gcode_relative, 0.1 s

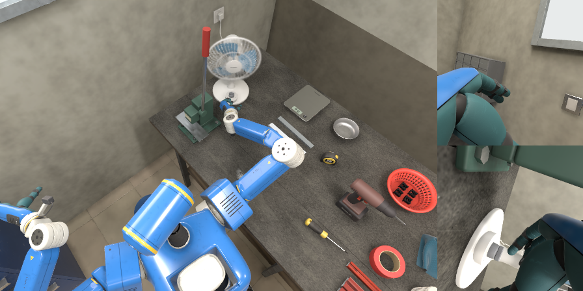R 506 -578 1063, 28 -86 -43, 95 31 -1, 36, tips 15 11 124, 15 82 125, 6 43 74. L 413 351 1365, 89 -13 -44, -30 -89 -34, 96, tips 15 12 123, 21 -106 124, 4 -106 125. Base. Camera -177 -12 2161, 41 -28 -87, -56 -83 0

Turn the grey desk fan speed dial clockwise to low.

T1 G91 G1 X-13.9 Y1.9 Z2.1 A0.0 B0.0 C0.0 S36.8
T2 G91 G1 X0.2 Y0.4 Z-0.2
